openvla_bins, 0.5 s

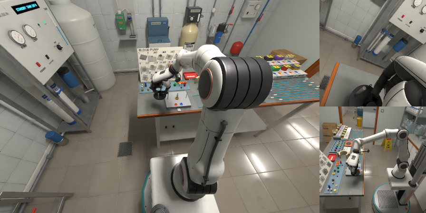R 0 -98 777, 0 64 77, -97 -18 15, 5, tips 24 48 154, 25 83 157, 9 64 90, -14 60 80, -31 60 72. Base. Camera 671, 0 -64 -77

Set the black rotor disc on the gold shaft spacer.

157 114 125 129 174 183 0 128 128 128 128 128 128 128 128 128 128 128 128 128 128 128 128 128 128
